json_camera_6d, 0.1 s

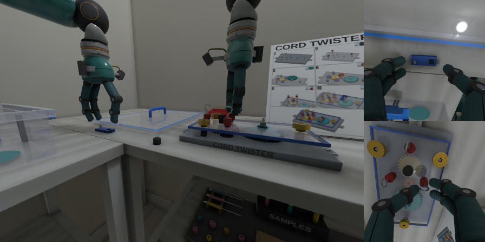R 132 -34 322, 1 97 23, 27 -23 94, 16, tips 0 -17 146, 12 16 146, -12 16 146. L -214 -13 355, 0 98 20, 91 8 -41, 65, tips 0 41 146, 12 -40 147, -12 -40 147. Base. Head 28 12. Camera 104, 0 -98 -21
{"right": {"position": [0.132, -0.034, 0.322], "rotation": [-0.963, -0.049, 0.264, 0.268, -0.226, 0.937], "gripper": 0.016, "thumb": [0.000, -0.017, 0.146], "index": [0.012, 0.016, 0.146], "middle": [-0.012, 0.016, 0.146]}, "left": {"position": [-0.214, -0.013, 0.355], "rotation": [0.423, -0.180, 0.888, 0.906, 0.083, -0.414], "gripper": 0.065, "thumb": [0.000, 0.041, 0.146], "index": [0.012, -0.040, 0.147], "middle": [-0.012, -0.040, 0.147]}, "base": [0.000, 0.000, 0.000], "head": [0.489, 0.208]}

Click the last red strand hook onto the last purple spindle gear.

{"right": {"position": [0.132, -0.034, 0.322], "rotation": [-0.963, -0.048, 0.264, 0.268, -0.226, 0.937], "gripper": 0.011, "thumb": [0.000, -0.012, 0.146], "index": [0.012, 0.012, 0.146], "middle": [-0.012, 0.013, 0.146]}, "left": {"position": [-0.214, -0.013, 0.355], "rotation": [0.423, -0.180, 0.888, 0.906, 0.083, -0.414], "gripper": 0.065, "thumb": [0.000, 0.041, 0.146], "index": [0.012, -0.040, 0.147], "middle": [-0.012, -0.041, 0.147]}, "base": [0.000, 0.000, 0.000], "head": [0.489, 0.208]}
